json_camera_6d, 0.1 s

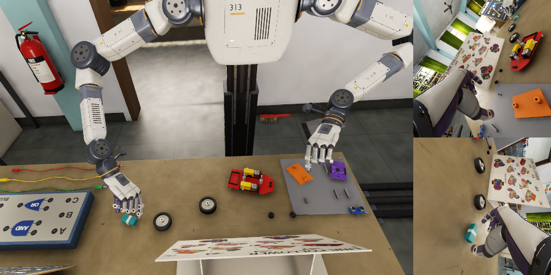R -257 246 824, -10 96 27, 94 18 -27, 41, tips 15 8 124, 15 85 126, 6 44 74, -10 40 66, -21 40 60. L 356 90 827, 1 96 27, 73 -20 65, 49, tips 15 -3 125, 15 -90 125, 6 -44 74, -10 -40 66, -22 -39 60. Base. Camera 771, -7 -71 -70
{"right": {"position": [-0.257, 0.246, 0.824], "rotation": [0.311, -0.226, 0.923, 0.945, 0.179, -0.274], "gripper": 0.041, "thumb": [0.015, 0.008, 0.124], "index": [0.015, 0.085, 0.126], "middle": [0.006, 0.044, 0.074], "ring": [-0.010, 0.040, 0.066], "little": [-0.021, 0.040, 0.060]}, "left": {"position": [0.356, 0.090, 0.827], "rotation": [-0.681, -0.191, 0.708, 0.733, -0.197, 0.652], "gripper": 0.049, "thumb": [0.015, -0.003, 0.125], "index": [0.015, -0.090, 0.125], "middle": [0.006, -0.044, 0.074], "ring": [-0.010, -0.040, 0.066], "little": [-0.022, -0.039, 0.060]}, "base": [0.000, 0.000, 0.000]}

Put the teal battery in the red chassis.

{"right": {"position": [-0.257, 0.254, 0.829], "rotation": [0.318, -0.225, 0.921, 0.942, 0.185, -0.280], "gripper": 0.041, "thumb": [0.015, 0.008, 0.124], "index": [0.015, 0.085, 0.126], "middle": [0.006, 0.044, 0.074], "ring": [-0.010, 0.040, 0.066], "little": [-0.021, 0.040, 0.060]}, "left": {"position": [0.356, 0.089, 0.827], "rotation": [-0.681, -0.191, 0.707, 0.732, -0.197, 0.652], "gripper": 0.049, "thumb": [0.015, -0.002, 0.125], "index": [0.015, -0.091, 0.125], "middle": [0.006, -0.043, 0.073], "ring": [-0.010, -0.040, 0.066], "little": [-0.021, -0.039, 0.060]}, "base": [0.000, 0.000, 0.000]}
